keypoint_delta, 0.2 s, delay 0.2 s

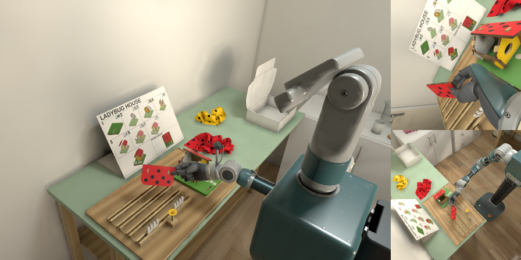R -31 764 869, -95 14 -29, -20 44 88, 0, tips 15 41 123, 23 57 124, 6 56 124, -10 43 56, -22 42 51. Base. Camera 903, 4 54 84, 100 -7 0

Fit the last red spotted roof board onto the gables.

R543496496485498561494499551t502523489i498489495m499487494r500500500l501500501
